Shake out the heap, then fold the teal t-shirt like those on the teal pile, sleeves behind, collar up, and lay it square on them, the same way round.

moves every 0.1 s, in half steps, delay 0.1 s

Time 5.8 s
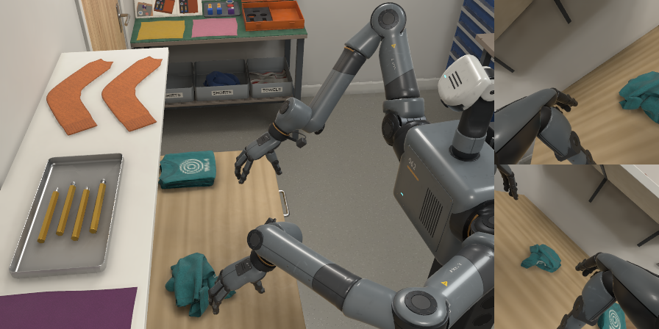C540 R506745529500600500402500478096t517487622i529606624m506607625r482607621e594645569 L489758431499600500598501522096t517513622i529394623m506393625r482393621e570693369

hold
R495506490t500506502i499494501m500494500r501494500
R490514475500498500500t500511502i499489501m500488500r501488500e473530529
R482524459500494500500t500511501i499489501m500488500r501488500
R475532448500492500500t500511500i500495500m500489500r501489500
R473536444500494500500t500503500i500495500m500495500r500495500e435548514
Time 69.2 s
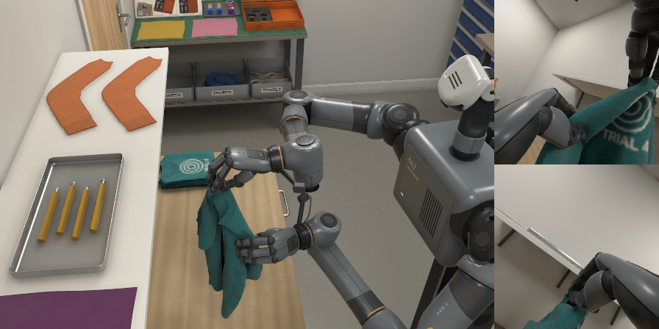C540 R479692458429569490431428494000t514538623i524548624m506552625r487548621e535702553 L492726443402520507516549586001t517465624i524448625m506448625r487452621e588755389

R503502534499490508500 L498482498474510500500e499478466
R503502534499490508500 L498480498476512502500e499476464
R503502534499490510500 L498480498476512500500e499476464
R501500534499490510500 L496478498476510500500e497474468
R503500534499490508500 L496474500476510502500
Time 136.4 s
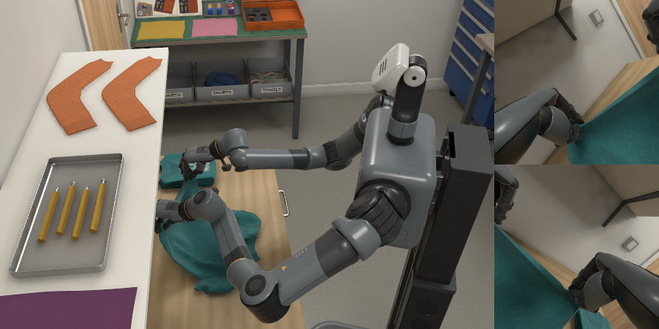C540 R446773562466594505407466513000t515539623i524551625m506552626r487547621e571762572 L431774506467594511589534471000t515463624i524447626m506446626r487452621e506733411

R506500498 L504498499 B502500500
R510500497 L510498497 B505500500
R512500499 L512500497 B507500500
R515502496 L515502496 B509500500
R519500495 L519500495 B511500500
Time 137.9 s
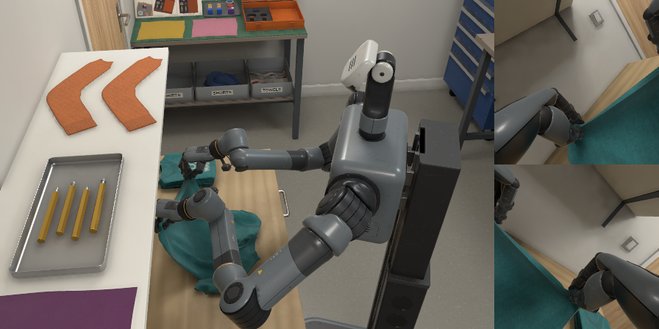C540 R446773563466594505407466513000t515539623i524551625m506552626r487547621e568767576 L430773507467594511589535471000t515463624i524447626m506446626r487452621e494734407

R519500495 L517500493 B510500499
R515498496 L515498496 B508500500
R510498497 L510498497 B505500500
R506500498 L506498498 B503500500
hold
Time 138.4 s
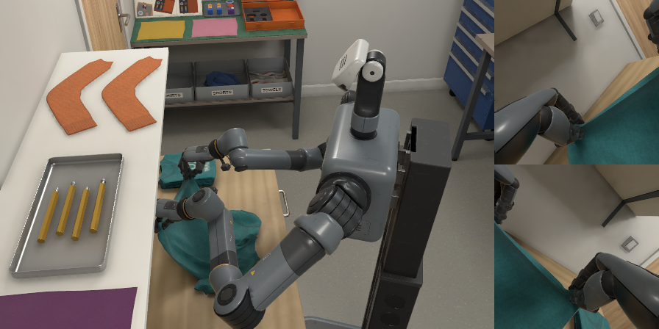C540 R446773563466594505407466513000t515539623i524551625m506552626r487547621e568767577 L430774507467594511589534471000t515463624i524447626m506446626r487452621e492734407

L502500499
hold
hold
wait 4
R494508502499500498500 L494508502499500498500
R487518504499502496500 L487518504499500496500
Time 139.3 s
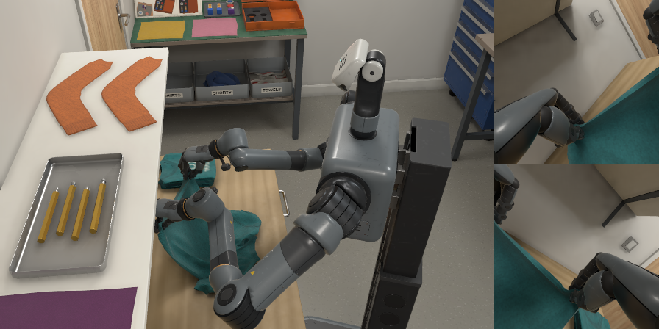C540 R446773563466594505407466513000t515539623i524551625m506552626r487547621e568767577 L430773507467594510589534471000t515463624i524447626m506446626r487452621e491734407

R477530507498504494500 L479528506498500494500
R473538508500504492500 L471536506498500492500
R471540508500504492500 L468540505498500492500
R471542508498504492500 L473540506498500492500
R473542508498504492500 L474542505498500492500
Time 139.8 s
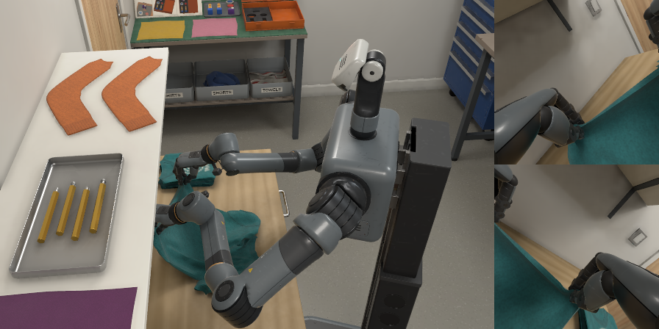C540 R440782564472596505405472516000t515539623i524551625m506552626r487547621e562767575 L424782508473596509591528470000t515463624i524447626m506446626r487452621e490736411

R475542507500504492500 L475542507498500492500
R475542507500504492500 L473542508498500492500e489502526
R473542508498504492500 L473542506495500491500
R473542508497502490500 L474542505495500491500
R475542507497502488500 L475542507497500488500
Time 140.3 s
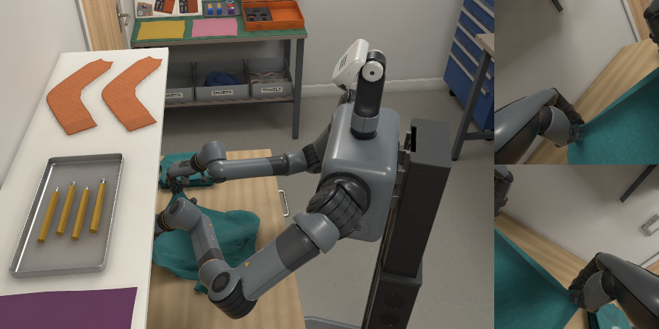C540 R433794566480598504404480520000t515539623i524551625m506552626r487547621e554766573 L417794510481598506593520470000t515463624i524447626m506446626r487452621e487738418

R477542509498500486500 L477544507496500487500
R477544509498500486500 L477544509496500487500
R479544506497500488500 L479544506497500488500
R481544506497500488500 L481544506497500488500
R487536506499500488500 L487536504495500489500
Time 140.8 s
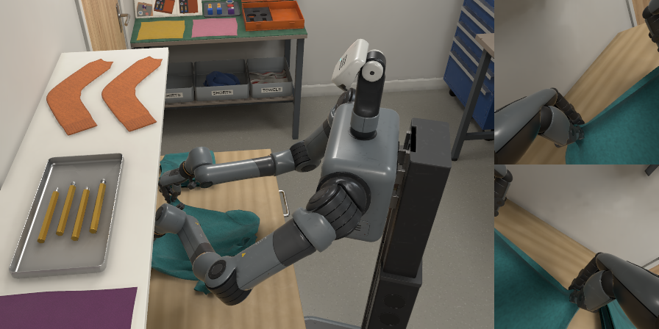C540 R427806568493600501402493520000t515539623i524551625m506552626r487547621e544762571 L411806512493600502595507470000t515463624i524447626m506446626r487452621e485739428

R492526502499500490500 L492526502495500491500
R496514501 L496512501498500494500
hold
R500498500500500500500
hold
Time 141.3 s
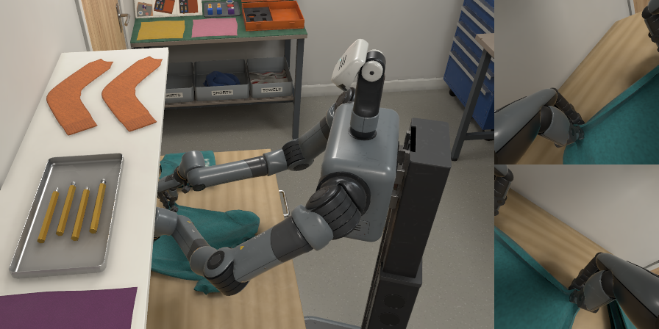C540 R425812569500600500402500520000t515539623i524551625m506552626r487547621e539759570 L409812513500600500595500469000t515463624i524447626m506446626r487452621e484740434

Ri498475488m500487493r500501500 L499500498t507460479i498525488
R496500501t504523489i499487494m500497496r499508502 L496500499t505473488i499513494m500505496r499492501
R492500502t502496499i501510500m500514499r498521502 L492500502t502502498i501489500m500488499r498483502
R490498503t501476501i502525500m500529501r497531501 L490500503t501523500i502475500m500474500r497471502e495492510
R491500505t502471501i502526500m500524500r498522499 L490500503t501528500i502475499m500478499r498479500e494492508
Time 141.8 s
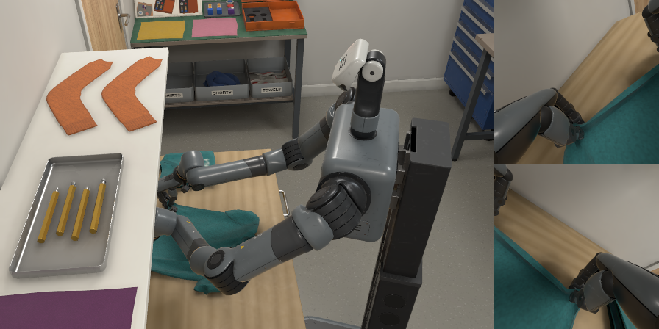C540 R424812569500600500402500520000t515539623i524553625m506556625r487555622e538759570 L408812513500600500595500470002t515462624i524444626m506442625r487445622e484739435

R490500503i502521499m500516500r499511498 L488498503t501525500i502480498m500483499r499489498
R490500503t500490499i501510499r499506499 L491500505t500510500i501492499m500495499r499493498
R490498503 L490500503t500501500i500498500
R492500502t500501500i500501500r500503500 L492500502i500501500
R490498503 L490498503r500498500
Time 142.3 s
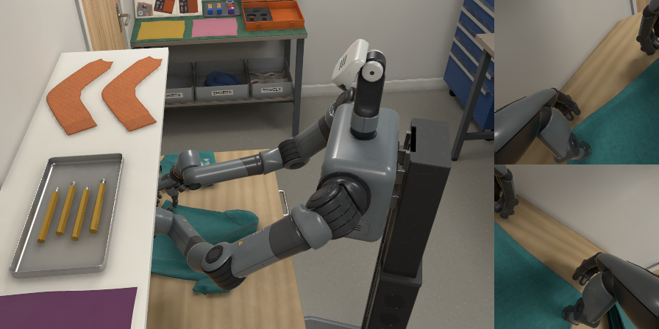C540 R421812570500600500402500520051t517513623i527580625m506580625r485579621e535757569 L405812513500600500595500470052t517488624i527419625m506419625r485422621e483738438

R490500503 L490500503i500501500
R490500503 L490500503
R490500503 L490500503
R490498503 L490498503
R490498501 L490500503
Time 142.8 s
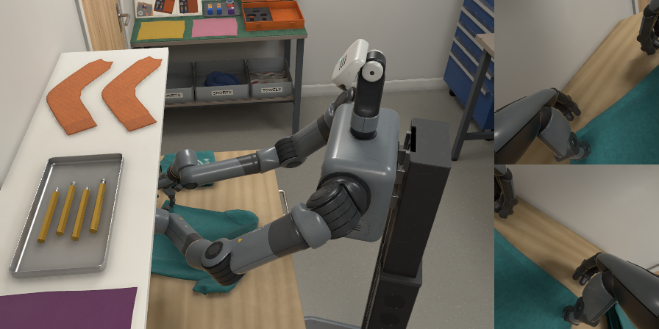C540 R418812571500600500402500520051t517513624i527580625m506580625r484580621e532755568 L402812514500600500595500470050t517487624i527420625m506420625r484420621e482738441

R490500503 L490500503
R492500502 L492500502
R494500502 L494498502
hold
hold
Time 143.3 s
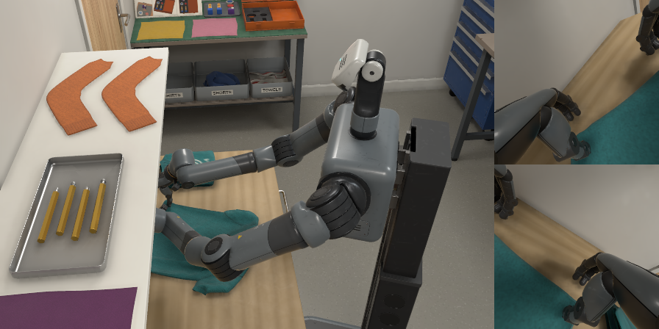C540 R416812571500600500402500520051t517513624i527580625m506580625r484580621e529753568 L400812515500600500595500469050t517487624i527420625m506420625r484420621e482737443

hold
hold
R497480505 L496482499
R494460508 L491460498
R493444506 L493444496
R501438504 L500440492500502500500
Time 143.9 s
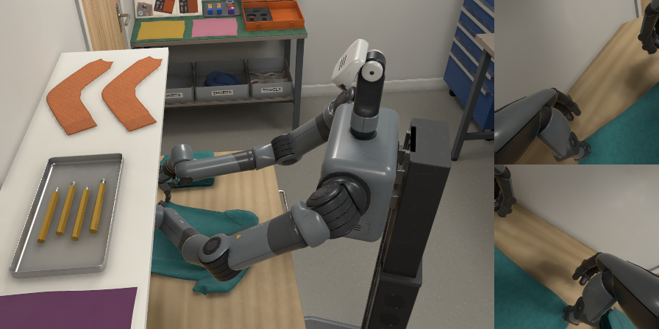C540 R415807572500600500402500520051t517513624i527580625m506580625r484580621e529753569 L399806515500600500595500469050t517487624i527420625m506420625r484420621e481736442

R518440505500498500500 L512442484e489474455
R538448504500494500500 L528448473500504500500
R557454504499494498500e550522536 L545452460
R573456506499494498500e560524537 L556456449499504498500
R585462505499494498500 L566462440499504498500
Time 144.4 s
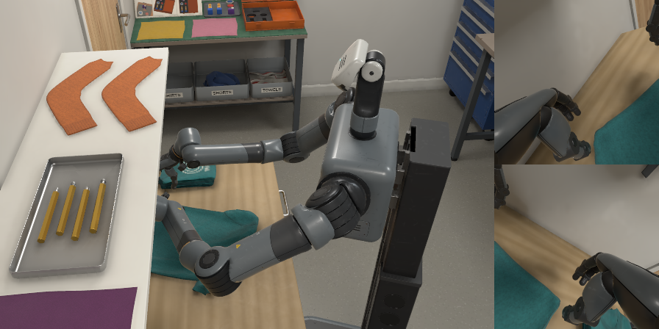C540 R425792574500600500401500516051t517513624i527580625m506580625r484580621e536756575 L406792507499600500594501467050t517487624i527420625m506420625r484420621e480730427

R591466507500494500500 L573466435
R595472506 L576472437499504498500
R595478506499496498500 L576480439
R591486505499494496500 L573488442499504498500e539470426
R586494502499492498500 L570494447499504498500e540468435
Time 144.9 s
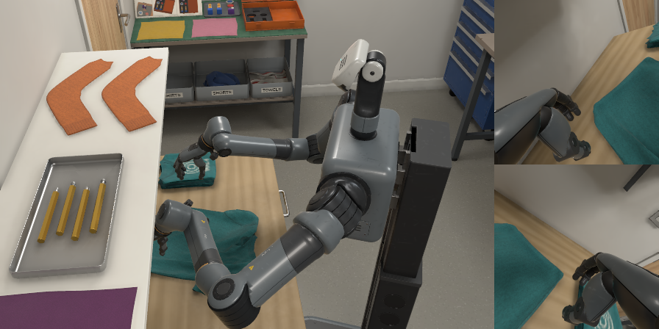C540 R450784575499600500401499512051t517513624i527580625m506580625r484580621e558763582 L426784490499600500593501464050t517487624i527420625m506420625r484420621e489725403

R582498502499492498500 L569498451499506498500e542472442
R579502498499492498500 L568500455501506498500e545472446
R580502496499492498500 L569502457501506498500e544466450
R582502495499492498500 L571504459499506498500
R581504493499492498500 L571504459
